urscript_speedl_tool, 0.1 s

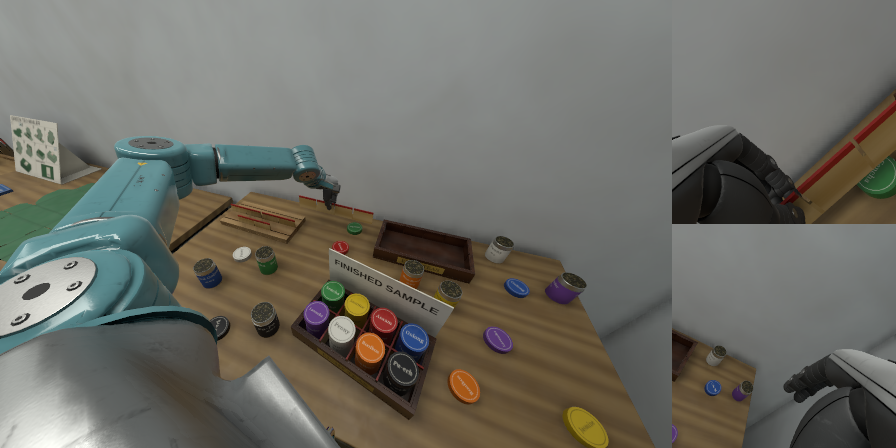R 362 77 102, 0 100 0, 68 0 73, 96, tips 15 -12 123, 21 106 124, 4 106 125. L -20 426 605, 3 100 4, -37 4 -93, 0, tips 15 -42 124, 21 -55 125, 4 -55 125. Base. Head 43 40. Camera 532, 0 64 77, 100 0 0

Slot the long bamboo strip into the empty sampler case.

speedl(in_tool([0.000, 0.000, 0.000, 0.00, 0.00, 0.00]), a=5) # right
rq_move(0) # right
set_thumb([0.000, 0.000, 0.000]) # right
set_index([0.000, 0.000, 0.000]) # right
set_middle([0.000, 0.000, 0.000]) # right
speedl(in_tool([0.227, -0.006, -0.001, 0.00, 0.00, 0.00]), a=5) # left
rq_move(255) # left
set_thumb([0.000, 0.000, 0.000]) # left
set_index([0.000, 0.000, 0.000]) # left
set_middle([0.000, 0.000, 0.000]) # left
set_base([0.000, 0.000, 0.00])
set_head([0.00, 0.00])
